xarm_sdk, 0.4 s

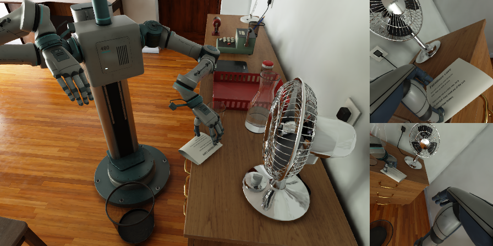R 417 -209 1034, 0 0 -100, 97 25 0, 93, tips 15 -10 122, 21 103 119, 4 105 123, -13 105 119, -28 101 98. L 592 165 787, 12 3 -99, -95 -30 -13, 67, tips 15 -6 122, 21 -89 123, 4 -89 123, -13 -89 119, -28 -90 104. Camera 1097 -268 1429, -63 41 -65, 54 84 1
right.set_servo_cartesian([417.2, -209.4, 1033.7, -179.8, -0.1, 104.2])
right.set_gripper_position(850)
right.move_thumb(14.9, -9.8, 122.0)
right.move_index(21.3, 103.4, 119.1)
right.move_middle(4.0, 105.1, 122.9)
right.move_ring(-12.5, 105.4, 119.5)
right.move_little(-28.4, 101.5, 98.4)
left.set_servo_cartesian([591.8, 164.9, 787.3, -172.8, -0.7, -72.5])
left.set_gripper_position(615)
left.move_thumb(14.7, -6.4, 122.0)
left.move_index(21.3, -88.9, 122.8)
left.move_middle(4.3, -88.7, 122.7)
left.move_ring(-12.5, -89.2, 119.0)
left.move_little(-27.6, -90.0, 103.9)

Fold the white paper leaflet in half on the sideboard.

left.set_servo_cartesian([591.7, 165.0, 778.9, -172.8, -0.7, -72.5])
left.set_gripper_position(616)
left.move_thumb(14.7, -6.2, 121.9)
left.move_index(21.2, -88.9, 123.0)
left.move_middle(4.3, -88.9, 122.7)
left.move_ring(-12.5, -89.4, 119.0)
left.move_little(-27.7, -89.7, 104.1)
